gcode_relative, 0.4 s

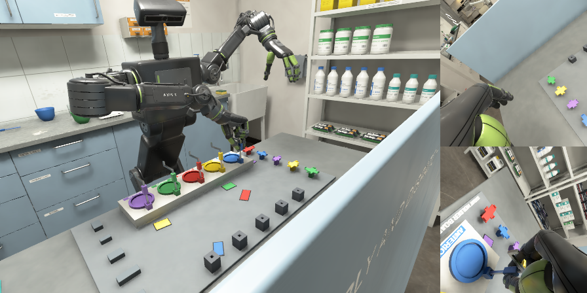R 428 29 101, 39 2 -92, 1 100 2, 0, tips 15 37 124, 16 59 125, 7 45 63, -10 43 56, -22 42 51. L 414 259 300, 0 0 -100, -100 0 0, 96, tips 15 12 123, 21 -106 124, 4 -106 125, -13 -107 122, -28 -104 102. Base. Camera 961 -511 423, -70 59 -39, 66 75 -6

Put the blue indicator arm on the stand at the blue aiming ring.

T1 G91 G1 X0.0 Y0.0 Z0.0 A0.0 B0.0 C0.0 S3.6
T1 M100 (thumb) -2.8 -16.0 4.3
T1 M100 (index) -2.4 16.7 4.8
